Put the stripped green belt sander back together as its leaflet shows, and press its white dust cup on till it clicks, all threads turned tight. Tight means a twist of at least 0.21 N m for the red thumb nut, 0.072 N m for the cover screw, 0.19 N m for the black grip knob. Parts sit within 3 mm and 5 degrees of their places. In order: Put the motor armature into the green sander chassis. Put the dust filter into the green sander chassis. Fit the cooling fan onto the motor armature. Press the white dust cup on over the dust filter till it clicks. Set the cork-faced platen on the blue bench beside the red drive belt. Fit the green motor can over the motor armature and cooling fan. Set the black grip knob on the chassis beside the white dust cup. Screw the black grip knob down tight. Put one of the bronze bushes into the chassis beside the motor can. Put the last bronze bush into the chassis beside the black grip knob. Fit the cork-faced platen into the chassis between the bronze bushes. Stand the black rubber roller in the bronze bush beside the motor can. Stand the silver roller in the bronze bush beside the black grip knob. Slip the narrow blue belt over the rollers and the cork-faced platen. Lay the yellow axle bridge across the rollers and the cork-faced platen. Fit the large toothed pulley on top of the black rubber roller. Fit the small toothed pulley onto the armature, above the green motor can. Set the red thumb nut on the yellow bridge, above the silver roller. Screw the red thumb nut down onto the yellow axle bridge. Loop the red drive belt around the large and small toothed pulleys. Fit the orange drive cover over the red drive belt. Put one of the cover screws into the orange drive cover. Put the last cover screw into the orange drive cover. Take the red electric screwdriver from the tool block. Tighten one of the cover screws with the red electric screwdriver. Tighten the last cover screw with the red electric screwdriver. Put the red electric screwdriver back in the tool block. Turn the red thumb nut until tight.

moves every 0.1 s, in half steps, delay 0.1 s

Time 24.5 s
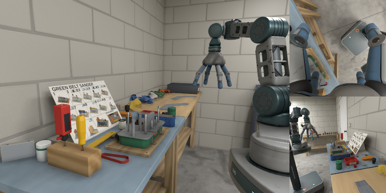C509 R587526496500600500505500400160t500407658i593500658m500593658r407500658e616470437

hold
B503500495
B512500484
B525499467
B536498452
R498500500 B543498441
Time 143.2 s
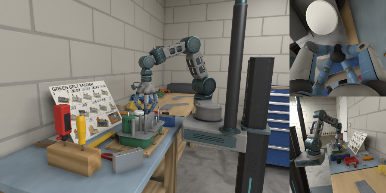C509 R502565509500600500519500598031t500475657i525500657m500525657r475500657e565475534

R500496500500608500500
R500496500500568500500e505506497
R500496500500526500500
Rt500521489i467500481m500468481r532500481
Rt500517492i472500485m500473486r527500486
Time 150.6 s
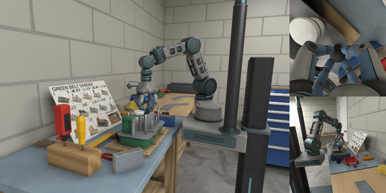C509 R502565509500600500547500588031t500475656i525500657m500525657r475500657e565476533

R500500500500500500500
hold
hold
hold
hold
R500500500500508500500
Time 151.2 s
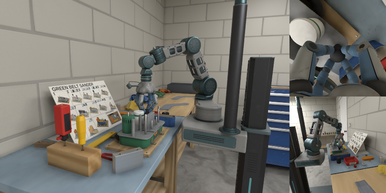C509 R502565509500600500547500588031t500475656i525500657m500525657r475500657e565475533

R500500500500516500500
R500500500500520500500
R500500500500500500500
hold
hold
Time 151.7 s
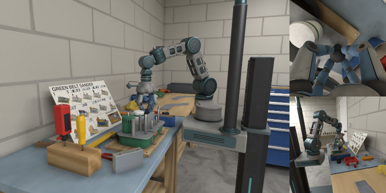C509 R502565509500600500552500586031t500475656i525500657m500525657r475500657e565475533

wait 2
Rt500525486i459500470m499459471r542500470
Rt500513494i478500489m499478489r522500489
Rt500499500i501500500m500501500r499500500
Rt500498500i502500500m500502500r498500500
Rt500498500i502500500m500502500r498500500
hold
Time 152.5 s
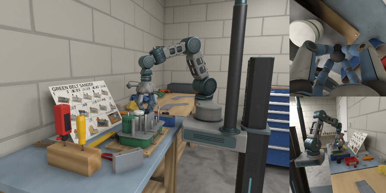C509 R502565509500600500552500586036t500472656i527500657m500528657r472500657e565475533

hold
R500488500
R500466502t500498501i501500500m500501500
R497454505500494500500t500501500i495500498m500495498r505500498
R493454511500488500500t500507497i486500494m500486494r514500494
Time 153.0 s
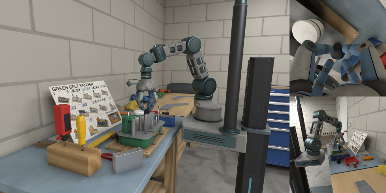C509 R501559510500600500550500587037t500471657i527500657m500528657r472500657e566474534

R486468523500474500500t500499500i499500500m500499500r501500500
R477488536500458500500t500503499i494500498m500494498r506500498
R470502548500444500500t500496503i509500504m500509504r492500504
R466510556500436500500
R466514558500434500500
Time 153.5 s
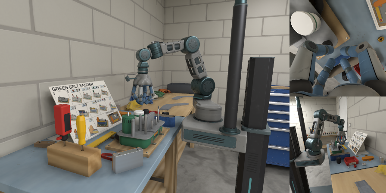C509 R495556520500600500512500599034t500472657i525500657m500525657r475500657e563474538

R466514558500432500500m500503501
R466514558500432500500i501500500r498500500
R466514558500432500500
R464514557500432502500e476520515
R466514558501432502500e474518514
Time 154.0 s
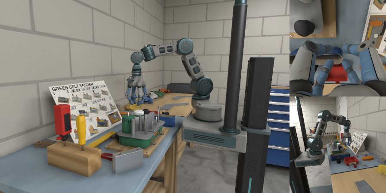C509 R486559535500600499452501588038t500471658i528500658m500528658r471500657e556478542

R467512560501432502500e469516517
R464512557500432500500
R464514557500432500500
R466514558501432502500
R466514556501436502500
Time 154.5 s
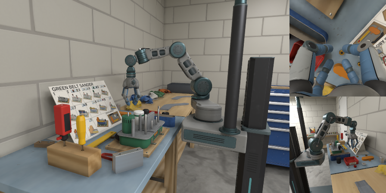C509 R477563550500600499410500543038t500471658i528500657m500528658r471500657e547482547

R469514550502442500500
R476522540500452500500
R483532529500466500500
R490536518501478502500
R494532509
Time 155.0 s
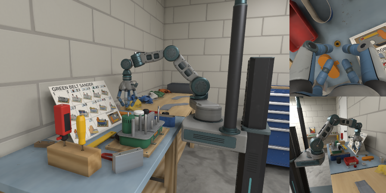C509 R471570560500600500400500505038t500471658i528500657m500528658r471500657e540487551

R500520502
R500510500500500500500
hold
hold
R500502500
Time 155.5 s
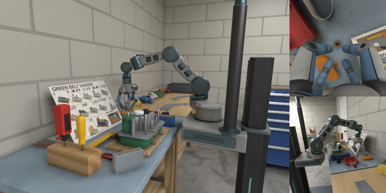C509 R471573561500600500400500504038t500471658i528500657m500528658r471500657e540487551

R500526500e498514501
R502554500
R502566500
R502564499
R500550498
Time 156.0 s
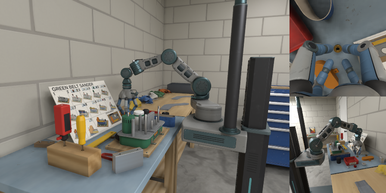C509 R471585561500600500400500504038t500471658i528500657m500528658r471500657e537492552

R502534500
R500522500
R500516500
hold
hold
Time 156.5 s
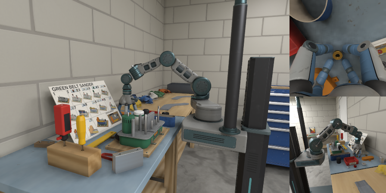C509 R471591560500600500400500504038t500471658i528500657m500528658r471500657e535494552

Rt500506500i495500500m500495500r505500500
hold
Ri495500500m500495500r505500500
Rt500504498i494500498m500494498r506500498
Rt500511495i484500493m500484493r516500493
Rt500517492i476500487m500475487r524500487
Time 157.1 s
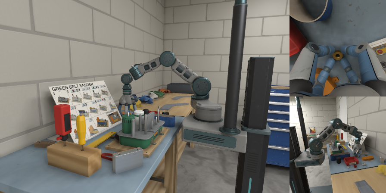C509 R471591561500600500400500504021t500480656i519500656m500520656r480500656e535494552

Rt500514493m500479488
Rt500507497i489500494m500488494r512500494
Ri487500493m500487493r513500493
Rt500508496i486500492m500486492r514500492
Ri485500491m500485491r515500491
hold
Rt500509495i483500490m500484490r517500490
Ri484500490r516500490
R500500500t500505497i490500494m500490494r510500494
R500496500t500496502i502500501m500502501r498500501
Rt500489504i511500504m500511504r490500504
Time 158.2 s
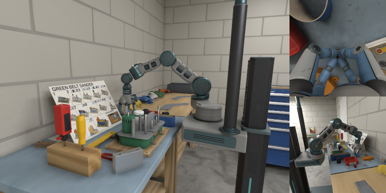C509 R471590561500600500400500504008t500486654i513500653m500513653r486500653e535494552

Rt500488504i513500504m500513504r488500504
R500504500
R500508500t500499500i502500501m500502501r498500501
R500508500t500506498i492500498m500492498r507500498
Rt500503500i498500500m500498500r502500500
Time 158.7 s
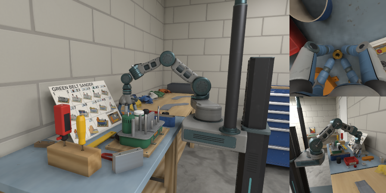C509 R471591561500600500400500504030t500475657i524500657m500524657r476500657e535494552

Rt500506498i492500497m500492497r508500497
Rt500509496i486500493m500486493r514500493
Rt500508496i488500494m500488494r512500494
Rt500504499i494500498m500495498r506500498
Rt500499501i502500501m500502501r499500501
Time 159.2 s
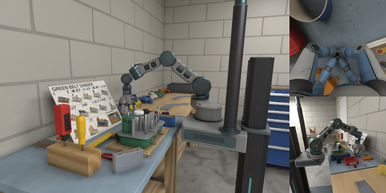C509 R471591560500600500400500504009t500485654i513500653m500513653r486500653e535494552

Ri500500501m500501501r500500501
Rt500499501i499500500m500499500r501500500
Rt500501500i498500499m500498499r502500499
Ri497500498m500497498r504500498
Rt500502499i496500498m500496498r505500498
Ri495500498
R500502500t500499501i499500500m500499500r501500500
R500498500t500493502i506500502m500507502r494500502
Rt500489504i511500504m500512504r488500504
Rt500489503i512500504m500512504
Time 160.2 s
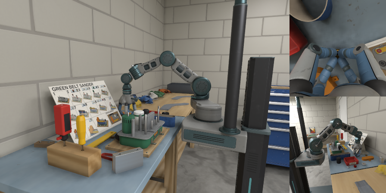C509 R471590561500600500400500504018t500480656i518500655m500518655r482500655e535494552

R502504500t500494502
R500508500t500500501i501500501m500502501r499500501
R500506500t500506498i492500497m500493497r508500497
Rt500512495i482500492m500483492r518500492
Rt500517491i474500486m500475486r525500486
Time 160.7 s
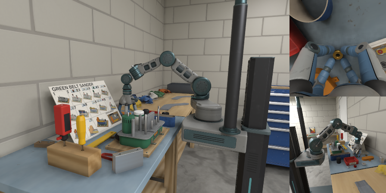C509 R471591561500600500400500504020t500480656i519500656m500519655r481500655e535494552

Rt500512494i480500489m500481490r520500489
Rt500505498i490500495m500492497r510500495
Ri490500495m500492497r510500495
Rt500504498i489500494m500491495r511500494
Rt500505498i488500494m500490495r512500494
Rt500506497i487500493m500489494r513500493
Ri486500492m500488493r514500492
Rt500507496i485500491m500487492r515500491
R500494500i484500490m500486491r516500490
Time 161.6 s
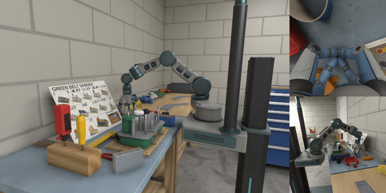C509 R471591561500600500400500504007t500486653i513500653m500511652r487500653e535494552

R500472500
R500442500
R500418498500498500500e521476497
R503416486500496500500e525474492
R510432467500494500500e522476485
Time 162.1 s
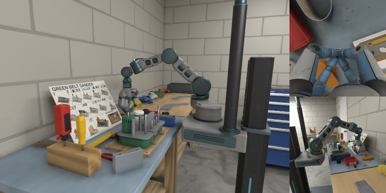C509 R471576560499600500400499503007t500486653i513500653m500511652r487500653e540489551

R516448440500488498500
R523458413500480498500
R528464393500476500500
R531466386500474500500
R532466384499474498500
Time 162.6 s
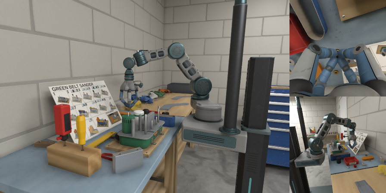C509 R477564537499600501401499485007t500486653i513500653m500511652r487500653e548481542

R532464384499474498500
R531466386500476500500
R532466384500474500500
R532468384499474498500
R530472384499474498500e500500465
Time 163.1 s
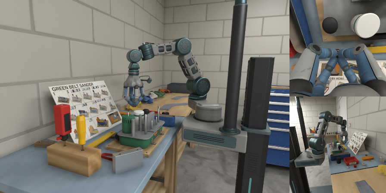C509 R486555506500600500407500463007t500486653i513500653m500511652r487500653e552477532

R530474384500474500500
R532476384500474500500
R532478382498474500500
R532478382499474498500
R531478386500476500500
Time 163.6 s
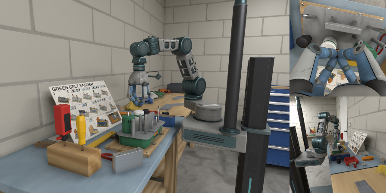C509 R494549475500600500419500442007t500486653i513500653m500511652r487500653e549477521

R528480393500476500500
R524488407500480500500
R520498427498484500500
R514510450498488500500
R507520473
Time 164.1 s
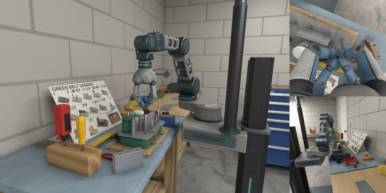C509 R500547453500600500430500429007t500486653i513500653m500511652r487500653e544479510

R503520488500496500500
R501510496500498500500
hold
hold
R500500500
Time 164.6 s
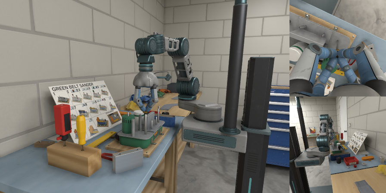C509 R500550451500600500431500428007t500486653i513500653m500511652r487500653e543480509

hold
R500502500
hold
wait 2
R500502500e502508499
R500506498
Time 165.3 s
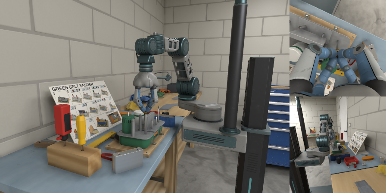C509 R500550451500600500431500428007t500486653i513500653m500511652r487500653e544480508

R500510500
R500512500
R500512500
R500510500
R500508500t500508496
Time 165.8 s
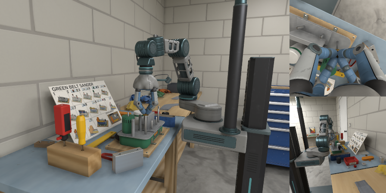C509 R500553451500600500431500428007t500486653i513500653m500511652r487500653e544481508

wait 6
R500498502
hold
hold
hold
R500522500501500502500
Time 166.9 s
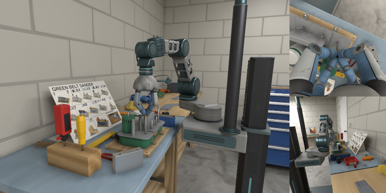C509 R500553451500600500431500428007t500486653i513500653m500511652r487500653e544481508

R500544498505500505500
R502554499506500508500
R502556500508500508500
R500556500
R500554500
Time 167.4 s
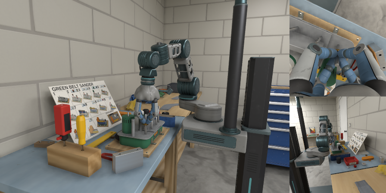C509 R501567451495600505431500428007t500486653i513500653m500511652r487500653e544483504

R500544502
R500530502
R500518502
R500510502
hold
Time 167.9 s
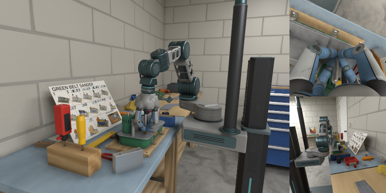C509 R501572451495600505431500428007t500486653i513500653m500511652r487500653e544485503

hold
R500500500
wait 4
Rt500505497i489500493m500491494r511500493
Rt500497501i500500499m500502501r500500499
Rt500491504i510500504m500512505r490500504
Rt500489505i513500505m500514506r487500505
